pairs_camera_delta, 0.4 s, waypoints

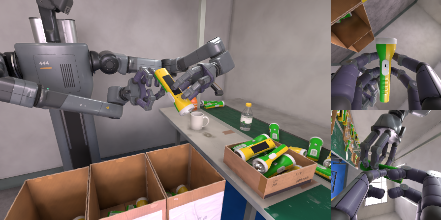R -14 -83 599, 77 -7 -64, -13 -99 -4, 1, tips 0 -7 178, 22 13 130, -22 14 130, -22 -13 130. L 41 -50 555, -70 51 -49, 28 -44 -85, 29, tips 22 23 175, 22 -25 176, -22 -22 175, -22 19 175. Camera 481, -1 -94 -34

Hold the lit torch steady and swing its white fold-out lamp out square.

R: position x=-12 y=-8 z=+14 rotation rx=+20.2 ry=-9.9 rz=+12.5 grip=-1 thumb thumb_x=+0 thumb_y=+17 thumb_z=-8 index index_x=+0 index_y=+0 index_z=+0 middle middle_x=+0 middle_y=+0 middle_z=+0 ring ring_x=+0 ring_y=+0 ring_z=+0 | L: position x=+2 y=+1 z=+0 rotation rx=-0.3 ry=+0.2 rz=-0.3 grip=-14 thumb thumb_x=+0 thumb_y=-21 thumb_z=-9 index index_x=-1 index_y=+34 index_z=-15 middle middle_x=-1 middle_y=+31 middle_z=-14 ring ring_x=-1 ring_y=-31 ring_z=-14
